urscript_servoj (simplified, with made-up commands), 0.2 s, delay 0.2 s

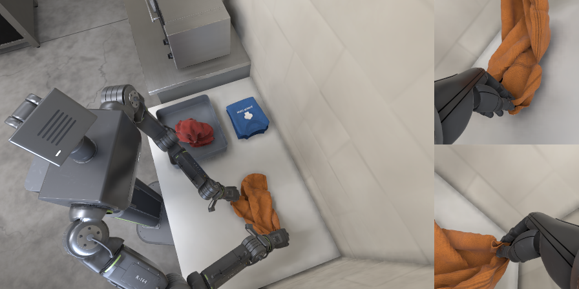R joints 50 32 -72 68 36 -25 31, 650 -151 142, 22 9 -97, 90 36 24, 0, tips 13 32 105, 18 44 106, 3 44 107, -11 39 103, -23 40 92. L joints 11 4 -48 83 -22 -64 59, 452 -1 39, 2 0 -100, -100 -7 -2, 0, tips 12 -38 105, 18 -44 106, 3 -41 106, -11 -38 102, -23 -40 92. Torso joints 899. Base. Camera 450 -215 1208, -7 39 -92, 100 6 -5
right: servoj([0.8746, 0.5623, -1.2637, 1.1915, 0.6202, -0.4375, 0.5440])
right: rq_move(255)
right: set_thumb([0.013, 0.032, 0.105])
right: set_index([0.018, 0.044, 0.106])
right: set_middle([0.003, 0.044, 0.107])
right: set_ring([-0.011, 0.039, 0.103])
right: set_little([-0.023, 0.040, 0.092])
left: servoj([0.1843, 0.0766, -0.8390, 1.4437, -0.3762, -1.1177, 1.0379])
left: rq_move(255)
left: set_thumb([0.012, -0.038, 0.105])
left: set_index([0.018, -0.044, 0.106])
left: set_middle([0.003, -0.041, 0.106])
left: set_ring([-0.011, -0.038, 0.102])
left: set_little([-0.023, -0.040, 0.092])
set_torso([0.899])
set_base([0.000, 0.000, 0.0000])

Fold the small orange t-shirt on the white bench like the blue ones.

right: servoj([0.8843, 0.5681, -1.2610, 1.2004, 0.6262, -0.4397, 0.5423])
right: set_thumb([0.021, 0.081, 0.067])
right: set_index([0.015, 0.013, 0.087])
right: set_middle([0.005, 0.026, 0.095])
right: set_ring([-0.011, 0.039, 0.102])
right: set_little([-0.023, 0.041, 0.092])
left: servoj([0.1847, 0.1653, -0.8281, 1.6918, -0.3489, -1.2285, 0.9695])
left: set_thumb([0.022, -0.085, 0.067])
left: set_index([0.015, -0.014, 0.088])
left: set_middle([0.005, -0.027, 0.097])
left: set_ring([-0.011, -0.039, 0.102])
set_base([0.000, 0.000, -0.0002])
